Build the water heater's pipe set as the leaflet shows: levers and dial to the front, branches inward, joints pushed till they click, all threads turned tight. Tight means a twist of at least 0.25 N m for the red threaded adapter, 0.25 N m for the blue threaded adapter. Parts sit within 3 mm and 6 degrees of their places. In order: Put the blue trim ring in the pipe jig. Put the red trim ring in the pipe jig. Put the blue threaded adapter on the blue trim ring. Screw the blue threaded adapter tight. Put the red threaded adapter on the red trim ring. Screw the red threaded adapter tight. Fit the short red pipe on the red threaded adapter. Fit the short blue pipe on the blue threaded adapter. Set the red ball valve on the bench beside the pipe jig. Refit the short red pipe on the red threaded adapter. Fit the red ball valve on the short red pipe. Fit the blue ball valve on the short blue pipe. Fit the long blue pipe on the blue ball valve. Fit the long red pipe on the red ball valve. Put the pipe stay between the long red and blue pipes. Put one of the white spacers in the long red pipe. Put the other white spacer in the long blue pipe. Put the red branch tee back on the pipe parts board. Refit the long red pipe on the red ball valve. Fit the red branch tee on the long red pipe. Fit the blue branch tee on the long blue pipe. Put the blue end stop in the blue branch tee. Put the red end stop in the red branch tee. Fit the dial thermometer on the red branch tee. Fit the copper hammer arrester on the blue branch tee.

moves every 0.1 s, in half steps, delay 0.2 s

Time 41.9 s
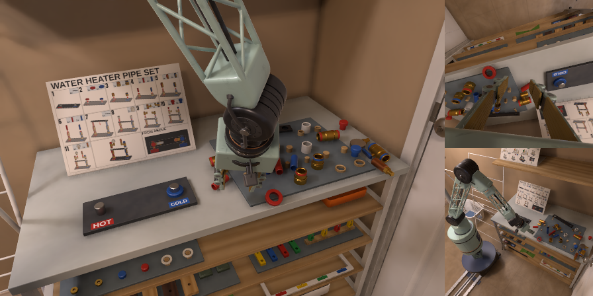C534 R508631408490585552401489498063e461462328

R568510481526472496500
R567512482526474496500
R562514486526476496500
R557516490523478496500
R550522497517484498500
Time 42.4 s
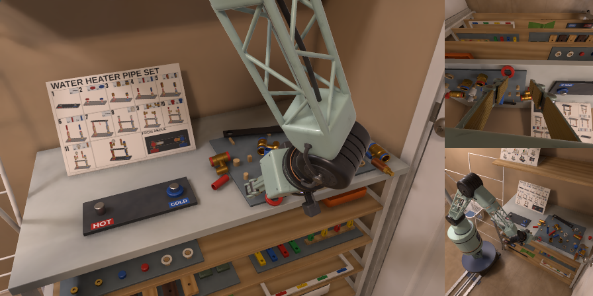C534 R526634403478572565404496471063e483476321

R541526504510490499500
R523524512506496498500
R505520515
R495512510502502499500
hold
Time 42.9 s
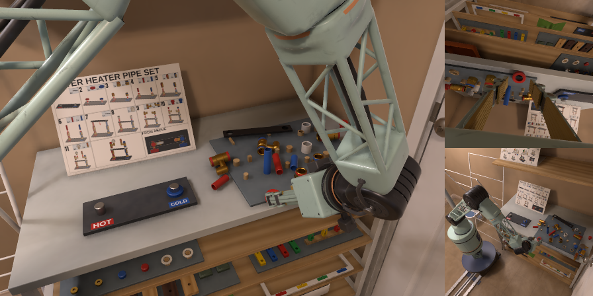C534 R535639404472567569408500462063e494487321

hold
hold
R495504512
R491508523
R489512530498500501500
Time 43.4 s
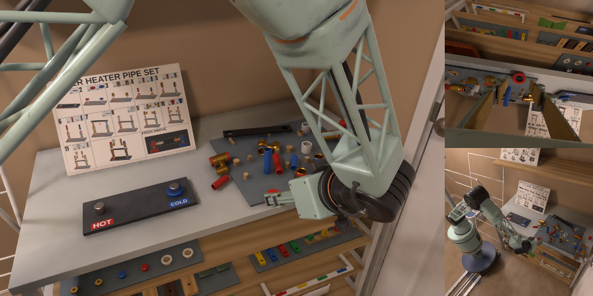C534 R534640405472567569407500463063e494488321

R491514526
R490514522
R492516518
R493512514
R497510508
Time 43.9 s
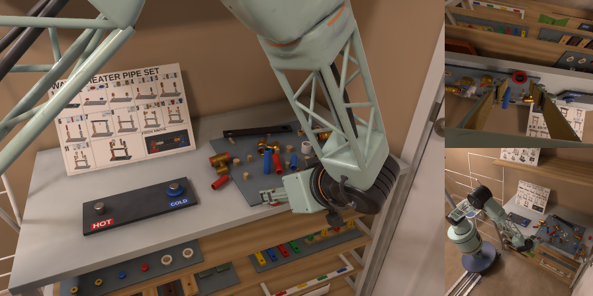C534 R531644412472567569407499463063e494490327

R498506504
hold
R500500500
R500498500500500500473
hold
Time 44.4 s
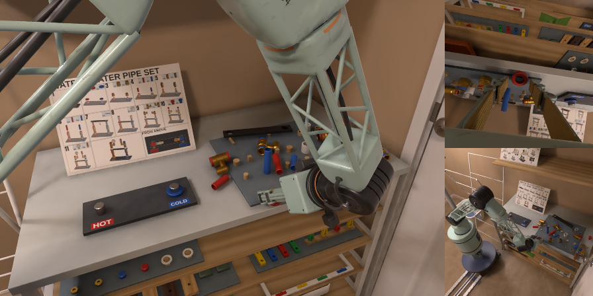C534 R531645413472567569407500463063e494491328

R500500500
hold
hold
hold
hold
